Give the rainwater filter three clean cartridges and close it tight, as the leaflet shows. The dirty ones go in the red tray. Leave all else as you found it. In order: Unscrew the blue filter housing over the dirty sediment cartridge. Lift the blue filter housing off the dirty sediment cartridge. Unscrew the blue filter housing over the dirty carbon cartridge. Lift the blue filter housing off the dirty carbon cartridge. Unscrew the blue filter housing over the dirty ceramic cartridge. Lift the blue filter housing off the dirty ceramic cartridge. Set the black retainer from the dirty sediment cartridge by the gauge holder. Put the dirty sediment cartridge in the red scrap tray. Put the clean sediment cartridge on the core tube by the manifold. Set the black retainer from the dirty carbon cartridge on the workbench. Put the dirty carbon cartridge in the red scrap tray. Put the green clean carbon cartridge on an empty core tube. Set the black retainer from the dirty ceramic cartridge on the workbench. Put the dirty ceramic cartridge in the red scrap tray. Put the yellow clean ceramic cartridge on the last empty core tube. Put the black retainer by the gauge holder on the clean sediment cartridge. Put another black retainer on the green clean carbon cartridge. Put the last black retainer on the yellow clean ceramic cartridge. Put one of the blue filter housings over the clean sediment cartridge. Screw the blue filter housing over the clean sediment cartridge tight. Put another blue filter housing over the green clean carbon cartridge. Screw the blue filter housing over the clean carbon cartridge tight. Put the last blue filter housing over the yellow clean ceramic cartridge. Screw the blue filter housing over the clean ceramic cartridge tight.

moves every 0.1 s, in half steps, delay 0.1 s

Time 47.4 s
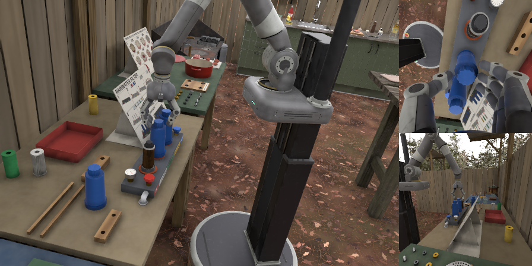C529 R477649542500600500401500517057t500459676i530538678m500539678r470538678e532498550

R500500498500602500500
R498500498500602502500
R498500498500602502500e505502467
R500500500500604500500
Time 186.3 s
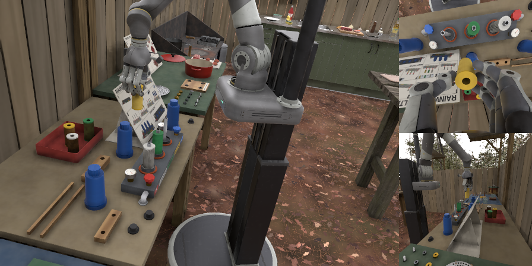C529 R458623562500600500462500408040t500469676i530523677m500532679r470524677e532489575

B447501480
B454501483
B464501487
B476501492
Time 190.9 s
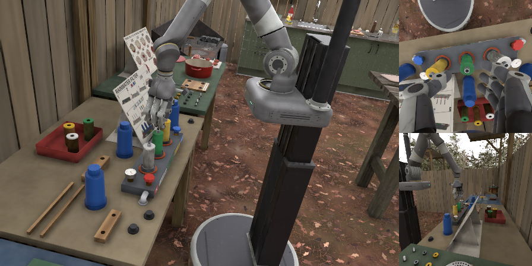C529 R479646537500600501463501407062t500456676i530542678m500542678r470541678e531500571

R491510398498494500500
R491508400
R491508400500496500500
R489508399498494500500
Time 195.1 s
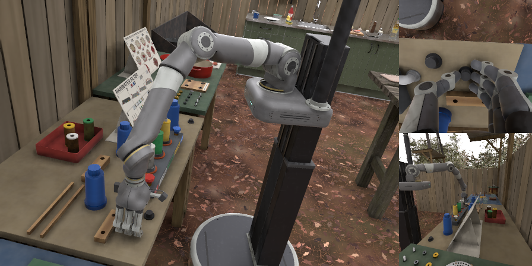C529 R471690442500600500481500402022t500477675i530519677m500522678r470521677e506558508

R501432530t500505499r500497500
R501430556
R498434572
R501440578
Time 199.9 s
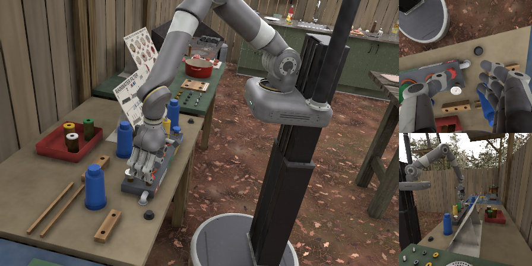C529 R479666471500600500453500412062t500456676i530541678m500542678r470541678e512524529

R511570441500514502500
R508572453500512502500
R504566474498508500500
R501552492
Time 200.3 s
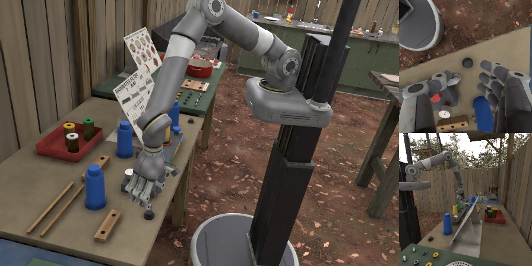C529 R481683460501600501445501417062t500456676i530541678m500542678r470541678e510537517

R498528502e490520499
R500508502e496504504
Re500498502
hold
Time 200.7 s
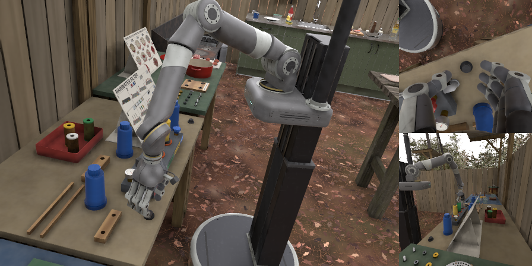C529 R481685460500600500445500416062t500456676i530541678m500542678r470541678e508539516

R500502500t500504500i500496500m500496500r500496500
R500516498t500507500i500494500m500493500r500494500
R500530496t500504500i500498500m500498500r500498500
R500540496500500502500t500503500i500497500m500497500r500497500
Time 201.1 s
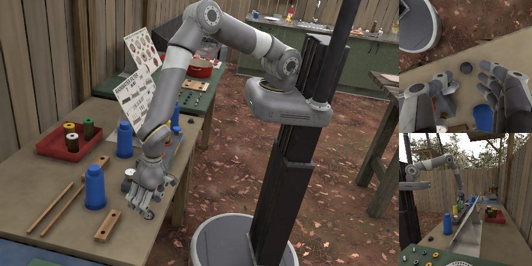C529 R481690459500600500445500416054t500461676i530537678m500538678r470537678e508542515

R498540498t500505500i500495500m500494500r500494500
R500524502m500494500r500494500
Rt500505500i500495500m500494500r500494500
R500498500i500499500m500499500r500499500
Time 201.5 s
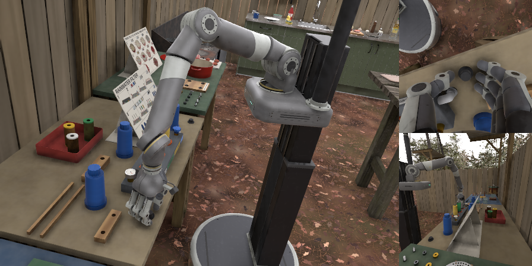C529 R481694460500600500445500416043t500465676i530532678m500532678r470531678e507546513

Rt500506498i500497499m500497499r500497499
Rt500502500i500499500m500499500r500499500
Rt500503500i500497500m500496500r500496500
Rt500510500i500489500m500489500r500489500
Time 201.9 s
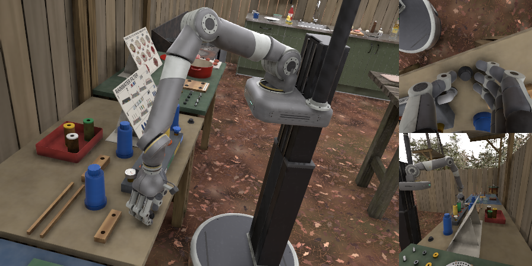C529 R481694459499600500445500416039t500468676i530531678m500530678r470530678e507546513

Rt500511500i500489500m500488500r500488500
Rt500512500i500488500m500489500r500489500
Rt500502500i500499500m500499500r500499500
Rt500503498i500500499m500498498r500500499
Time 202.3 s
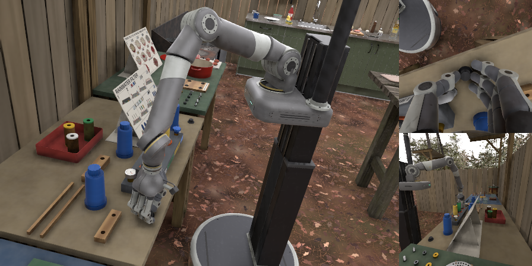C529 R481694459499600500445500416021t500477676i530519678m500522679r470518678e507546513

Rt500502498
R500496500t500505498i500498499m500494498r500497499
R500470500t500505499i500498500m500494499
R500438502
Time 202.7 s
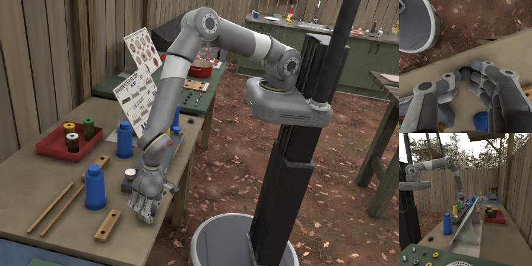C529 R481692459499600500445500416021t500478675i530519677m500522678r470518677e508544513

R501416508500498500500
R500408518500494498500
R498416542500492498500e509436559
R496430569502490500500
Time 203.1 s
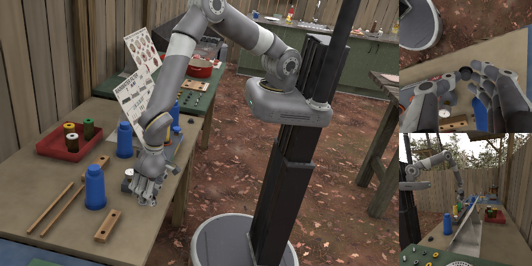C529 R481673464499600500448499414020t500478675i530519677m500522678r470517677e511529522

R495436581502488498500
R497436581500488498500
R495438579500490498500
R495438581502490498500
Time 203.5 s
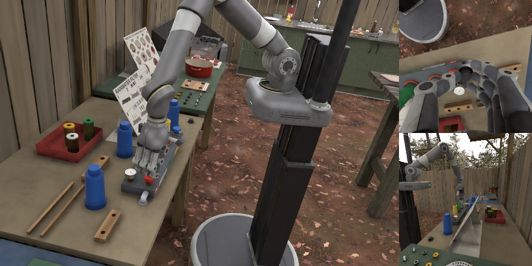C529 R480658482499600499456499410020t500478675i530519677m500522678r470517677e516515538

R495442585502488498500
R496450587502488498500
R496462593500490498500
R494474597500490498500
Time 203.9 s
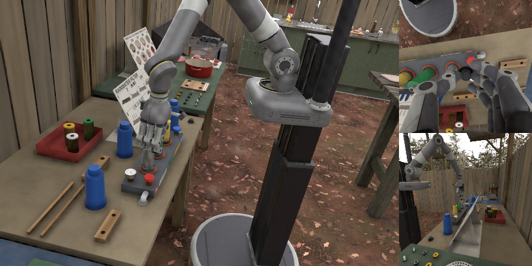C529 R479647501499600499464499407020t500478675i530519677m500522678r470517677e523505553

R495478599502488500500
R495478599502488500500e529480562
R495478599500490498500
R495482601500490498500
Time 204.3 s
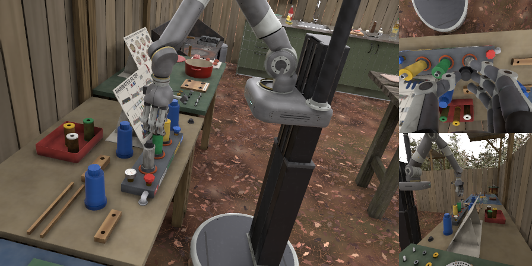C529 R478641526500600499474499404020t500478675i530519677m500522678r470517677e530501567

R496500595502490500500
R495520583502490500500
R497538554500492500500
R498544526500494500500
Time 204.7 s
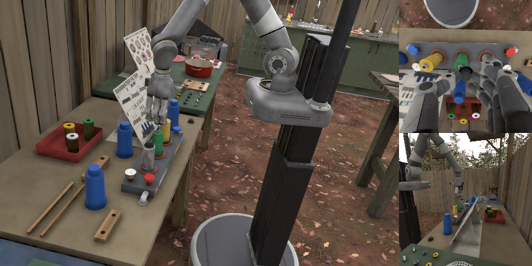C529 R477647542500600499480499402020t500478675i530519677m500522678r470517677e532501576

R499528510
R500508500
R502500500502500500500
hold
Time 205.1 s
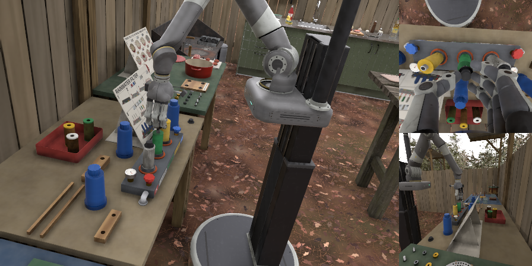C529 R477649542500600500482500402020t500478675i530519677m500522678r470517677e529503576

hold
R498518500
R498536502
R498534500
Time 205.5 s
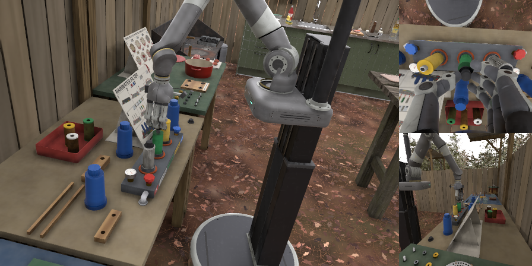C529 R477653543500600500481500402020t500478675i530519677m500522678r470517677e526505576

R498522500
R502510500t500503500m500493498
hold
hold
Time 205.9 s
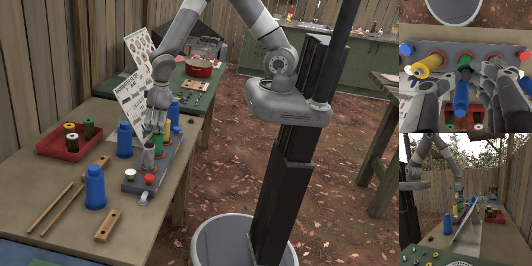C529 R477656543500600500481500402021t500478676i530519677m500522678r470517677e525507575

hold
Rt500503499m500495499
R500500500500502500500t500501500m500498500
Rt500499500i500501500m500501500r500501500
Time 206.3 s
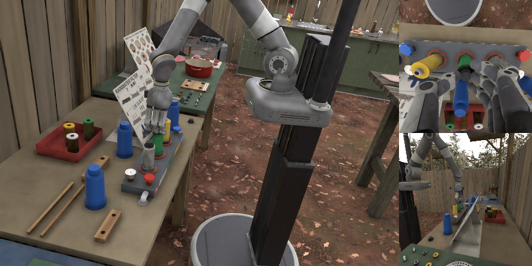C529 R477656543500600500481500402021t500477676i530519677m500522679r470517677e525507575

R500494500500500500500t500498500i500503500m500502500r500503500
R500468500t500496500i500504500m500504500r500504500
R502440504t500495500i500505500m500504500r500505500
R510426523t500488500i500513501m500511500r500514501
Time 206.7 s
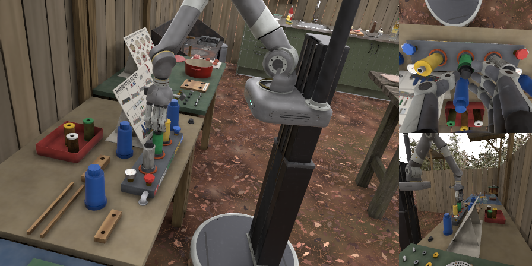C529 R477649543500600500481500402028t500474676i530522677m500525679r470520677e530503576

R516430549t500482500i500519501m500517500r500521501
R525460574
R530494592m500509499e542488545
R531512600r500505500
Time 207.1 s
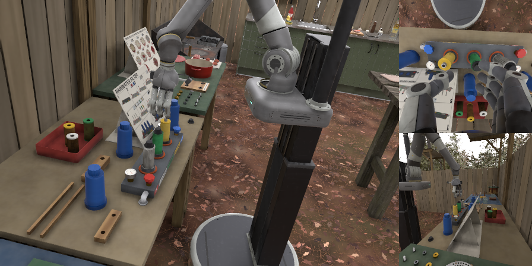C529 R483640561499600500481500402060t500458676i530540678m500541678r470540678e542496582

R533514602i500502500
R535512599
R535514597
R533514598
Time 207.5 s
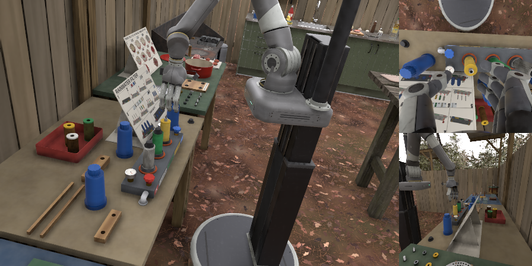C529 R489643580500600500481500402062t500457676i530541678m500542678r470541678e549496592

R531514598
R533512598
R535512597
R533512598
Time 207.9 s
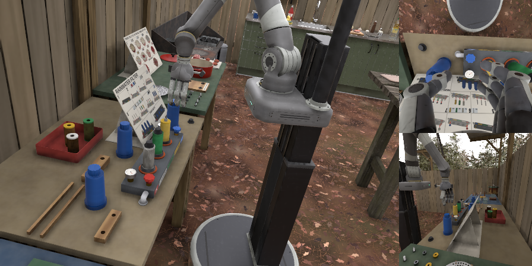C529 R498646605500600500481500402062t500457676i530541678m500542678r470541678e556498600

R531514598
R533514598
R533512598
R533512598e532522545
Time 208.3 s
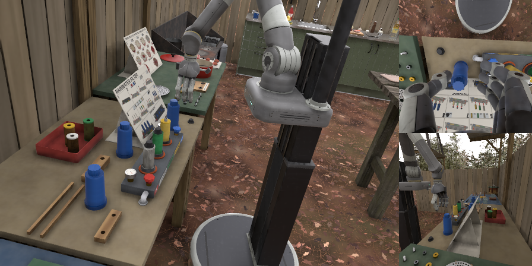C529 R504649624500600500481500402062t500457676i530541678m500542678r470541678e562501610

R533516598
R530528592
R527542580
R516568551
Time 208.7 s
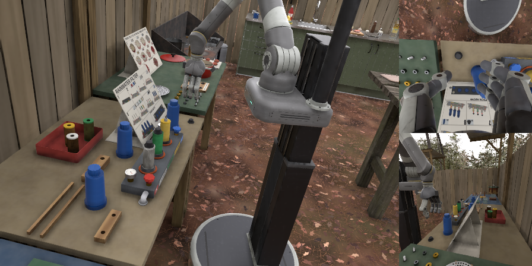C529 R510655645500600499481499402062t500456676i530541678m500542678r470541678e567509621

R508592523
R501600506
R498596498
R498580496
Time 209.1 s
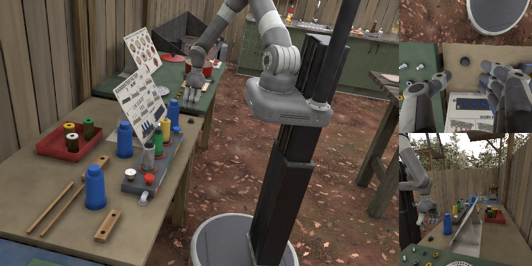C529 R512677648500600499481499402062t500456676i530541678m500542678r470541678e559523630

R498560496
R500532498
hold
hold
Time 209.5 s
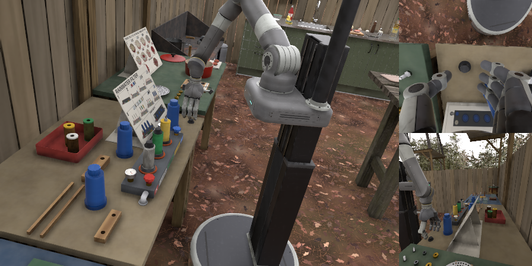C529 R511685648500600500481500402062t500456676i530541678m500542678r470541678e555528632

R500500498
hold
hold
R502516502t500509499i500492500m500492500r500492500
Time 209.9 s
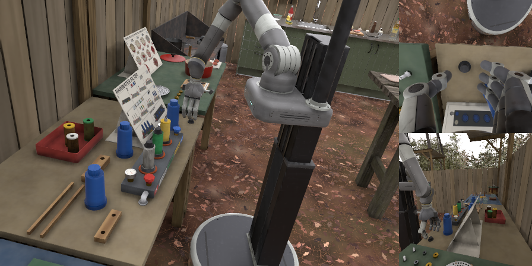C529 R511685648500600500481500402062t500456676i530541678m500542678r470541678e554528632

R502534504t500502499i500499500m500499500r500499500
R502542502t500505499i500498500m500498500r500498500
R500540500t500505500i500495500m500495500r500495500
R500524500t500504500i500495500m500495500r500495500
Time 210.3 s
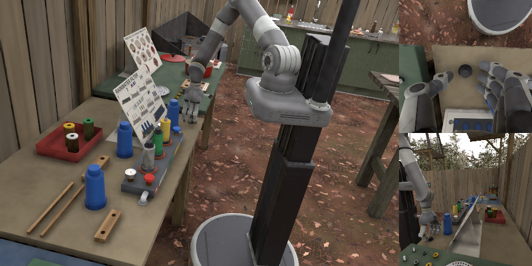C529 R512694648500600500481500402053t500461676i530538678m500538678r470538678e551535634

Rt500504500i500495500m500495500r500495500
Rt500504500i500496500m500495500r500496500
Rt500503500i500499500m500499500r500499500
Ri500498500m500497500r500498500
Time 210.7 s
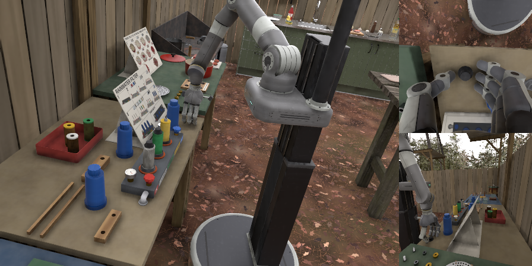C529 R512694648500600500481500402042t500466676i530532678m500532678r470532678e551535634

Rt500502500i500498500
Rt500507500i500492500m500492500r500493500
Rt500511500i500488500m500488500r500488500
Rt500511500i500488500m500488500r500488500
Rt500501500i500499500m500499500r500499500
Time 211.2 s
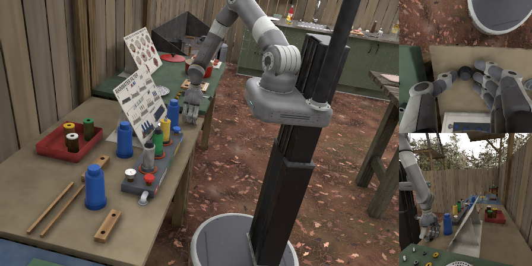C529 R512694648500600500481500402027t500473676i530524678m500524678r470525678e551535634

Rt500503499i500498499m500498499r500499499
R500494500t500504499m500498499r500500499
R500470500i500497499m500496499r500497499
R500440500t500504499
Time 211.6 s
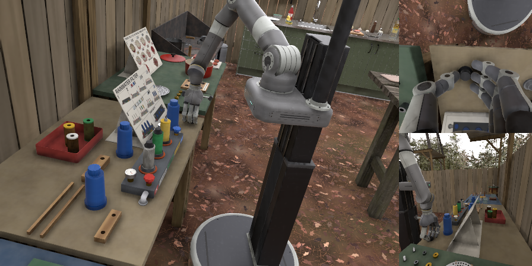C529 R512693648500600500481500402022t500477675i530521677m500522678r470522677e552533633

R502418498
R500406498m500496499r500499500
R498400498
R497400492e550440472
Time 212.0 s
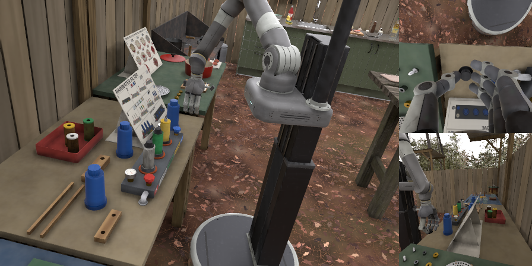C529 R512674648500600501481501402021t500477675i530519677m500522678r470520677e561518627

R492404479e541442464
R487414463
R476436438
R467460421
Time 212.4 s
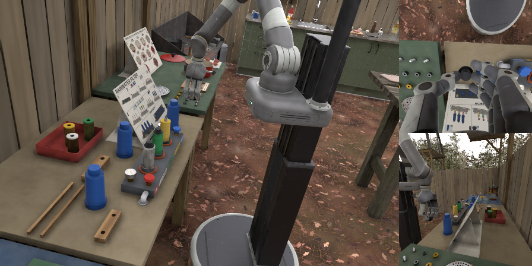C529 R510654642499600501481501402021t500477675i530519677m500522678r470520677e566506617

R464474411
R464480407
R464482407
R464482407
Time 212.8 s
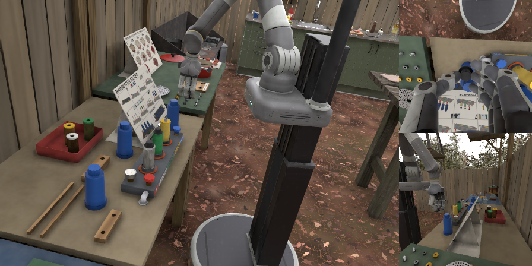C529 R502648622500600501481501402021t500477675i530519677m500522678r470520677e560500607

R464482407
R466482407
R464482409
R464482409
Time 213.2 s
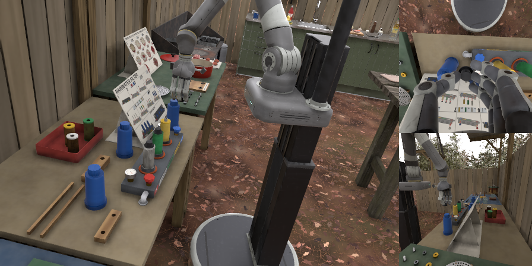C529 R494644601500600501481501402021t500477675i530519677m500522678r470520677e554497598

R466484407
R466486407e475500472
R466502413
R469522424
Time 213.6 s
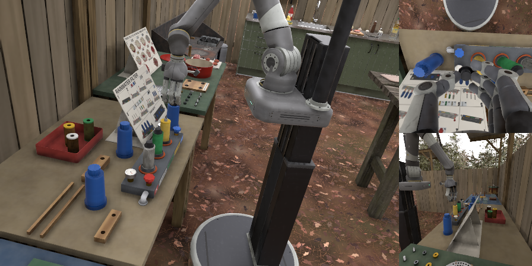C529 R486641580500600501481501402021t500477675i530519677m500522678r470520677e547497591

R480538450
R490544475
R497528492
hold
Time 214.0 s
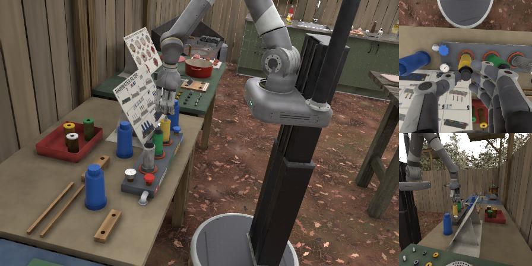C529 R482649570500600500481500402021t500477675i530519677m500522678r470520677e539501589

hold
hold
hold
R500520502
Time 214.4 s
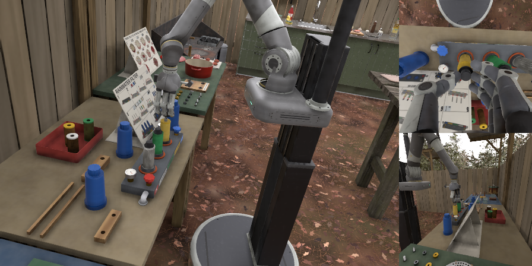C529 R482649571500600500481500402021t500477675i530519677m500522678r470520677e539501589

R498538502
R498536502
R498522500
R500510500
